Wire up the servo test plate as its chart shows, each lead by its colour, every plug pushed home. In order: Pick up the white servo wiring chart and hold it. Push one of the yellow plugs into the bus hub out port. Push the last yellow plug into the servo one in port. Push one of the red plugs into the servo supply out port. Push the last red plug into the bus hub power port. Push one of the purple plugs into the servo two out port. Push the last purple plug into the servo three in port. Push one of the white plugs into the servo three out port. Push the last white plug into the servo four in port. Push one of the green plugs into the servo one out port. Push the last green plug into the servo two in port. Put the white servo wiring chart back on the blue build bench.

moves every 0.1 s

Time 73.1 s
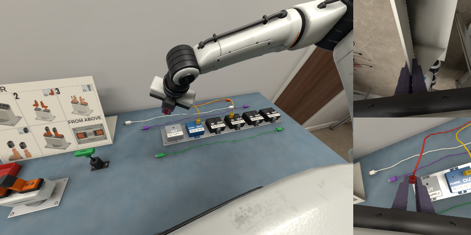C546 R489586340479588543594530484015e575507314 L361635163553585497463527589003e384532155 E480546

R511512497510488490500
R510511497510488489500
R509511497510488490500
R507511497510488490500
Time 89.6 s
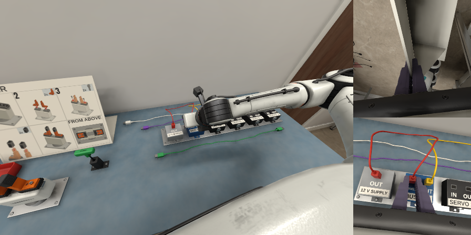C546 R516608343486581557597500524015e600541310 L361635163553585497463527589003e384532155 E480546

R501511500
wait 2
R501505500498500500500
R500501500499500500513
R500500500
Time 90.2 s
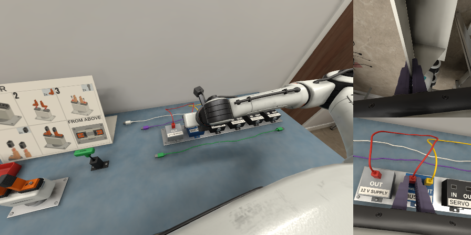C546 R517608342486581557597500524015e600541310 L361634163553585497463527589003e384532155 E480546

hold
hold
hold
hold
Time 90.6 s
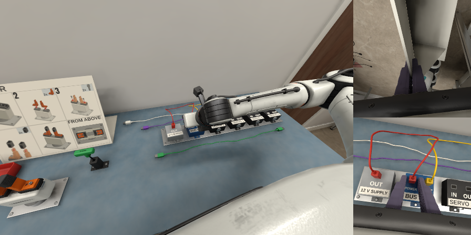C546 R517608342486581557597500524028e600541310 L361634163553585497463527589003e384532155 E480546

R501499499
R501496498
R501493496
R502488493
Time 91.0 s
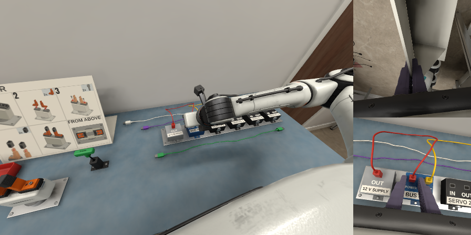C546 R517606341486581557597500524028e600540310 L361634163553585497463527589003e384532155 E480546

R503483490498501501500
R503478490495503502500
R502475492492505503500
R501477495489507505500
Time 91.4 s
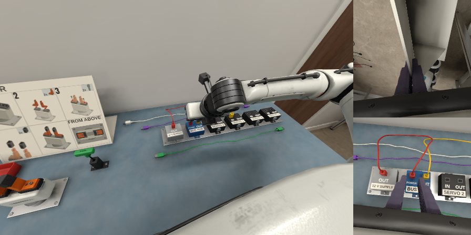C546 R518595337486585550598506518028e602536308 L361634163553585497463527589003e384532155 E480546

R500480499487509506500e503486497
R497482501486510506500
R495483501485509506500
R495485501485509507500
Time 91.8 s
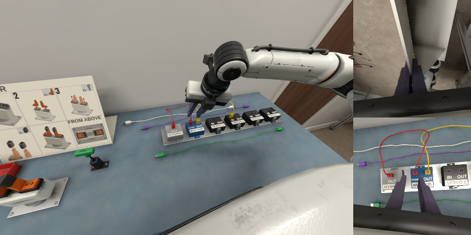C546 R517587337483593532598518501028e603531308 L361634163553585497463527589003e384532155 E480546

R494487501485510507500
R493490501485510506500
R492492501486510506500
R490495501486510507500
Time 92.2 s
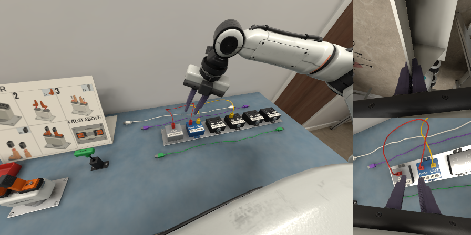C546 R513583337477596514595525481028e601530309 L361634163553585497463527589003e384532155 E480546

R489498502485510507500
R489500503485509507500
R488501503486509507500
R487501504486510506500
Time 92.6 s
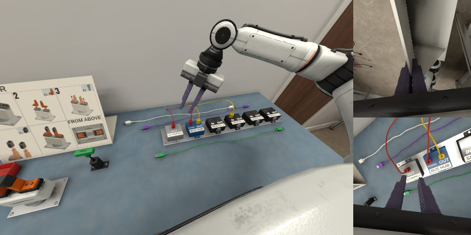C546 R508583338468595495588528461028e598532311 L361634163553585497463527589003e384532155 E480546

R486501504485510506500
R485501506485510507500
R484501507486510507500
R484503508486510507500
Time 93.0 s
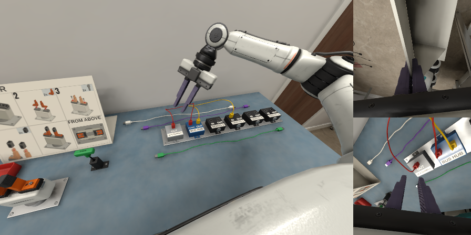C546 R502583341458589482579525444028e593536314 L361634163553585497463527589003e384532155 E480546

R484507510486510507500
R484510512486510507500
R483512513485509507500
R483512514485509507500
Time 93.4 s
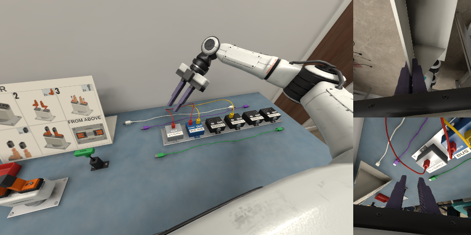C546 R493588346444577467566516426028e587541317 L361634163553585497463527589003e384532155 E480546

R483512516486510506500e484512504
R483510517487510506500e481511505
R484507517487510506500e480511505
R486504516488508506500
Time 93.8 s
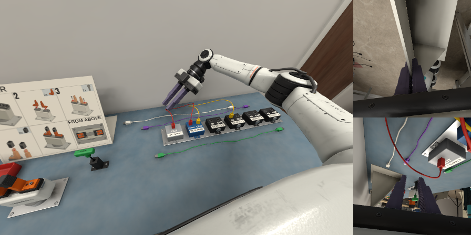C546 R486591354433563462553505415028e578547319 L361635163553585497463527589003e384532155 E480546

R490502514491506504500
R493501510495505503500
R496500506497503502500
R498500503
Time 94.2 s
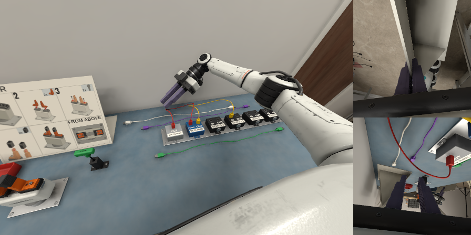C546 R483592357428557460548500412028e571550320 L361634163553585497463527589003e384532155 E480546

hold
hold
hold
R494501496500501500500
R486502492500502500500
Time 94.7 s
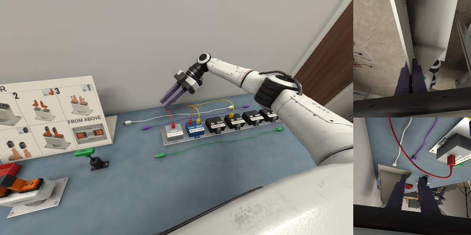C546 R483592358428557461548500412028e571550320 L361634163553585497463527589003e384532155 E480546

R474504486500503500500
R465506481500504500500
R462510479500503500500
R466515481500503500500e492506500
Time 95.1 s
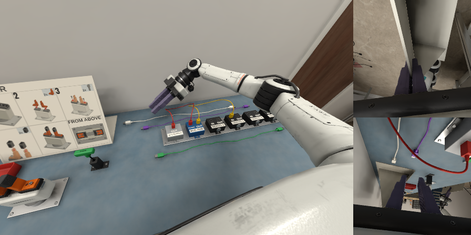C546 R468595349426558464544500410028e570553320 L361634163553585497463527589003e384532155 E480546

R475525486
R485534492
R491537496
R495536498500501500500
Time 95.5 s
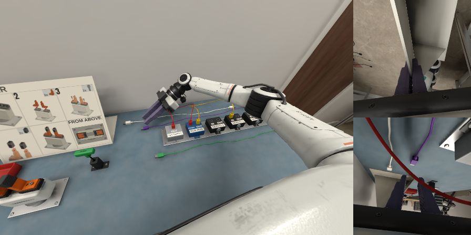C546 R460608345426557465542500409028e565559319 L361635163553585497463527589003e384532155 E480546

R497530498
R499523499
R500515500
R500509500
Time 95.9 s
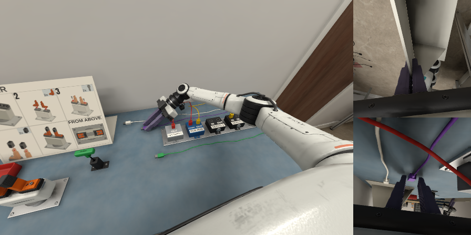C546 R459619344426557465542499409028e563565317 L361635163553585497463527589003e384532155 E480546

R500504500
hold
hold
R500502500500500500472
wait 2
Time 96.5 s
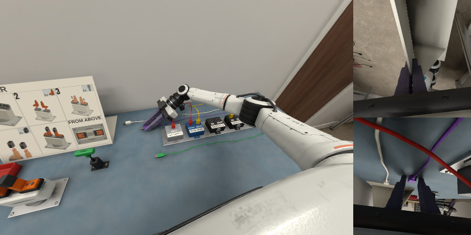C546 R459619345425557466541500409027e563565317 L361635163553585497463527589003e384532155 E480546

hold
hold
hold
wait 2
R503499500
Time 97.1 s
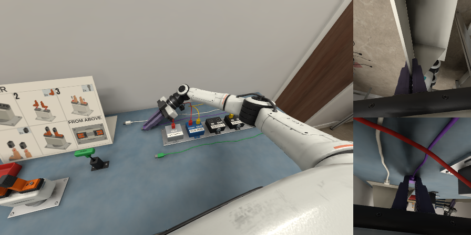C546 R459619345425557466541500409015e563565317 L361635163553585497463527589003e384532155 E480546

R506496501
R511488504e510490503
R516480505501499500500
R521472504503498499500
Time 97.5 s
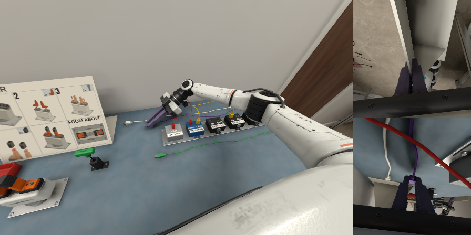C546 R465613346426558466542501409015e567561318 L361635163553585497463527589003e384532155 E480546

R525467501505496497500
R527463497507494496500
R528462493509493495500
R529465491511491494500
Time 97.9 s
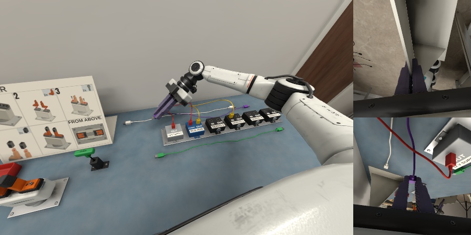C546 R477597344433567468550509414015e579551318 L361635163553585497463527589003e384532155 E480546

R531469491512490494500
R532475492513490494500e520476496
R532481493513490493500e521478493
R533485494513489493500e518482493
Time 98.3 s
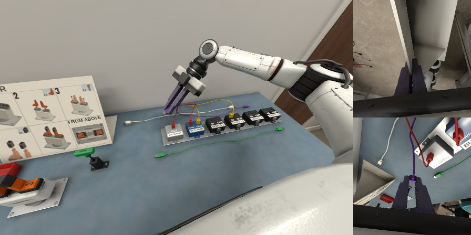C546 R491586341445579474564521426015e589540316 L361634163553585497463527589003e384532155 E480546

R533488495513489493500
R533492497514490493500
R533495498514490492500
R532497500514490492500
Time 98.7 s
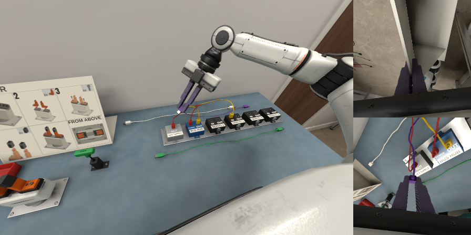C546 R506583340457589485577527442015e597535312 L361635163553585497463527589003e384532155 E480546

R531498501514490493500
R531499502513489493500
R531500504513489493500
R530500505514490493500
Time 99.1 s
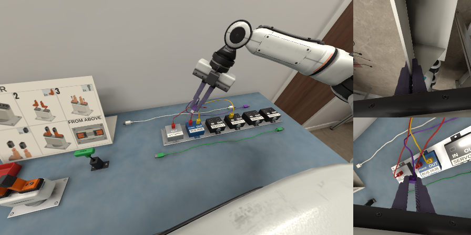C546 R520583341468595499588529462015e605534306 L361635163553585497463527589003e384532155 E480546

R529500505514490493500
R529501506514490493500
R528503507514490493500
R526505507514490492500
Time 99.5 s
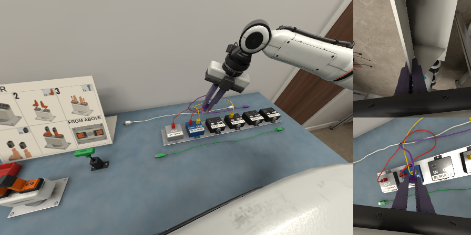C546 R532584344477596516595526483015e612534300 L361635163553585497463527589003e384532155 E480546

R525508507514491492500
R524511508514491493500
R523512508514490493500
R522512507514490493500
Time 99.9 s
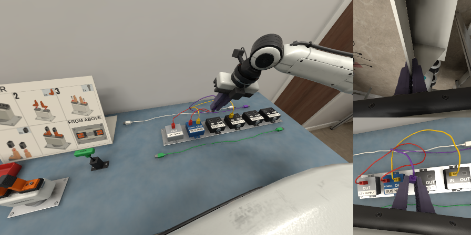C546 R543588347484593534599516502015e619536292 L361635163553585497463527589003e384532155 E480546

R521513507514490493500
R519513507514491493500
R517513506513491494500
R514515505510492495500
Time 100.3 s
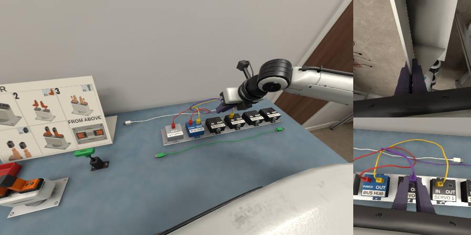C546 R550593350486586549598506517015e626538283 L361635163553585497463527589003e384532155 E480546

R510517504508495496500
R506517502505497498500
R503516501502498499500
R502512500
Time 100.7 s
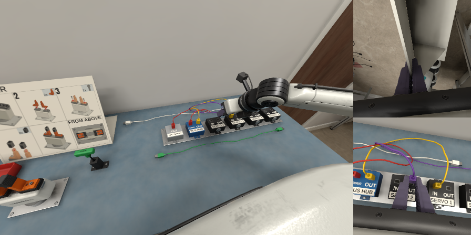C546 R553601351487582555597500523015e628539279 L361635163553585497463527589003e384532155 E480546

R501508500
hold
R500501500
R500500500501500500500
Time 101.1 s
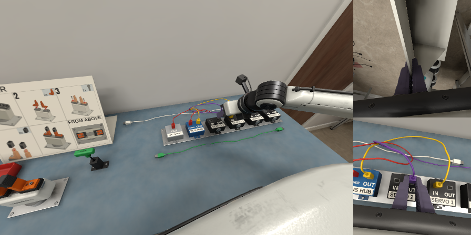C546 R553603351487582555597500523015e628539279 L361635163553585497463527589003e384532155 E480546

hold
R500500500500500500500
hold
R500502500
R501505500
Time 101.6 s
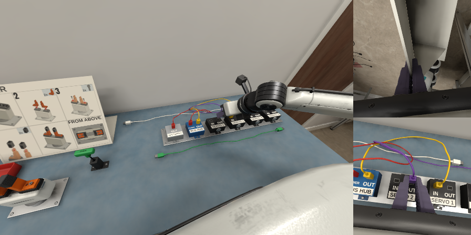C546 R553603351487582555597500523015e628539279 L361635163553585497463527589003e384532155 E480546

R501506500
R500505500
R500506500
R500506500
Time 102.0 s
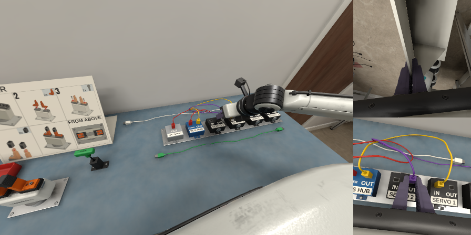C546 R553606351487582555597500523015e628539279 L361635163553585497463527589003e384532155 E480546

R500505500
R501506499
R501507499
R501508499
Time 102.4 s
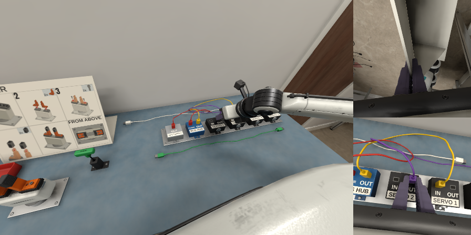C546 R553607351487582556597500523015e628539279 L361635163553585497463527589003e384532155 E480546

R500508499
R501509499
R501511499
R501513499
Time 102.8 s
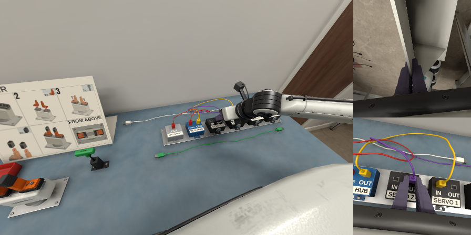C546 R553608352486581557597500524015e628540279 L361635163553585497463527589003e384532155 E480546

R501513499
hold
hold
R501505500498500500500
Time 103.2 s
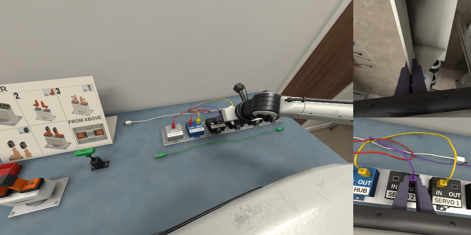C546 R553609352486581557597500523015e628540279 L361635163553585497463527589003e384532155 E480546

R500501500499500500513
R500500500
hold
hold
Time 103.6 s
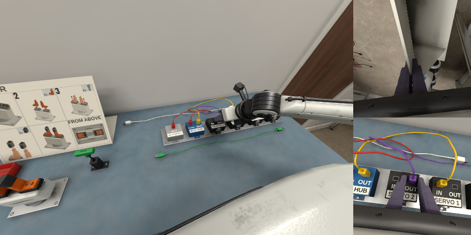C546 R553609351486581557597500523027e628540279 L361635163553585497463527589003e384532155 E480546

hold
hold
R501499500
R501495497
R502490494
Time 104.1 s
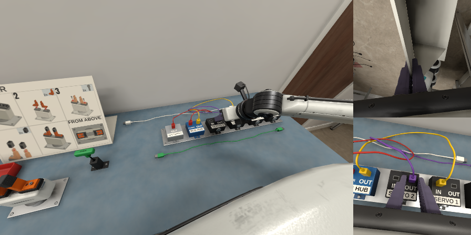C546 R553608350486581557597500523028e628539278 L361635163553585497463527589003e384532155 E480546

R502484493500498499500
R502480495499497497500
R504476501497495494500
R503474507495493492500
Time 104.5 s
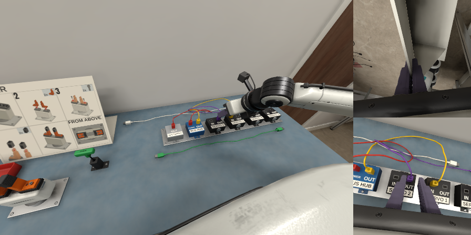C546 R555598349488584554595494530028e629538277 L361635163553585497463527589003e384532155 E480546

R503476514494491490500
R503479519493489489500e487494525 Le500500501
R504482521492488488500
R506484521493488487500
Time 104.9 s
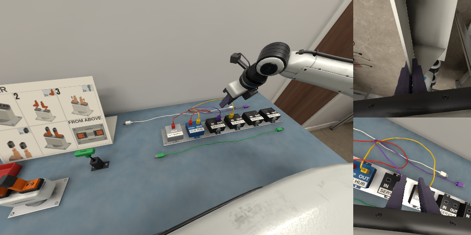C546 R556589358495590542587483547028e623536287 L361635163553585497463527589003e384532155 E480546

R507487519493488487500
R508488518493488488500
R509490517493487488500
R510493516493487487500
